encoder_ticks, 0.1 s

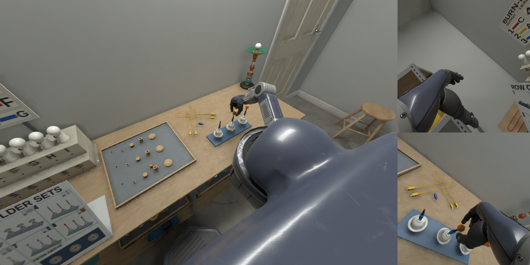R joints 92 53 -53 70 60 -69 -29, 404 -635 175, 4 -1 -100, 97 -23 4, 14, tips 15 27 124, 15 67 125, 6 44 72, -10 41 64, -21 39 59. L joints 82 27 -73 134 -40 -82 33, 398 457 393, 34 71 -62, -45 -46 -77, 96, tips 15 12 123, 21 -106 124, 4 -106 125, -13 -107 122, -28 -104 102. Torso joints 610. Base. Head -43 49. Camera 89 -54 718, 48 -45 -76, -68 -73 0
3095,2654,1442,2841,2732,1259,1714,14,15,27,124,15,67,125,6,44,72,-10,41,64,-21,39,59,2980,2358,1221,3575,1597,1118,2429,96,15,12,123,21,-106,124,4,-106,125,-13,-107,122,-28,-104,102,610,0,0,2048,1559,2607

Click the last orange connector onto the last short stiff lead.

3096,2662,1446,2851,2733,1246,1723,14,15,26,124,15,67,124,6,44,74,-10,40,65,-21,39,59,2981,2357,1220,3575,1597,1119,2429,96,15,12,123,21,-106,124,4,-106,125,-13,-107,122,-28,-104,102,610,0,0,2048,1558,2607
